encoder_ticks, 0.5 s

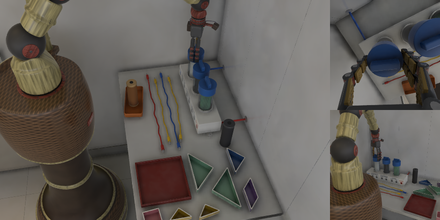R joints -40 41 31 59 0 48 -138, 581 463 221, 1 0 -100, -3 -100 0, 78. Torso joints 397. Camera 693 -829 1273, -13 65 -75, 98 20 0
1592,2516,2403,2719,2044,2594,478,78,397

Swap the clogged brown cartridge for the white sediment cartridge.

1593,2515,2403,2724,2047,2588,1176,68,397
